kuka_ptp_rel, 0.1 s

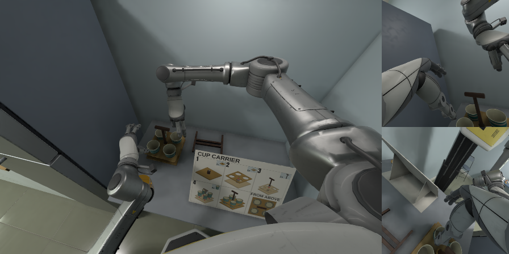R joints 76 38 -74 87 114 -95 -99, 586 -123 307, 7 -11 -99, -96 27 -10, 95, tips 10 -4 134, 26 107 136, 7 106 135, -11 43 72. L joints 2 17 -43 118 -47 -49 80, 558 66 309, 67 -32 -67, -74 -20 -65, 99, tips 9 7 134, 26 -108 135, 7 -109 135, -11 -44 71. Torso joints 929. Base. Head -17 49. Camera 131 -23 825, 63 -19 -75, -29 -96 0

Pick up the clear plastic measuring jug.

R: GRIP(102.5)
R: SET_thumb({thumb_x -0.5, thumb_y -1.7, thumb_z -0.5})
R: SET_index({index_x -0.1, index_y 1.8, index_z -0.5})
R: SET_middle({middle_x -0.5, middle_y 1.7, middle_z 0.0})
R: SET_ring({ring_x -1.0, ring_y 19.3, ring_z 24.7})
L: GRIP(99.2)
